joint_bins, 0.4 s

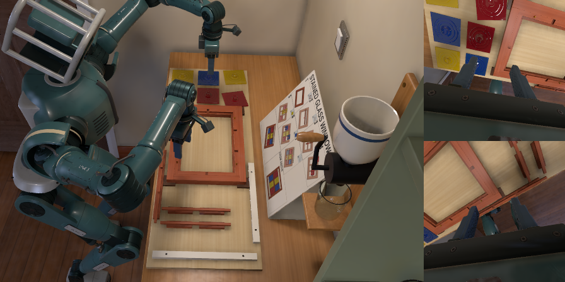R joints 120 40 -95 110 -63 96 -90, 382 -137 204, 0 0 -100, -33 -94 0, 59. L joints 126 48 -109 94 114 -97 44, 461 250 207, 0 0 -100, 0 -100 0, 59. Torso joints 252. Base. Camera 438 -934 1118, 2 67 -74, 100 1 4

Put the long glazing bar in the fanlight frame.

132 133 113 151 125 110 196 36 120 138 124 137 119 137 126 75 128 128 128 128
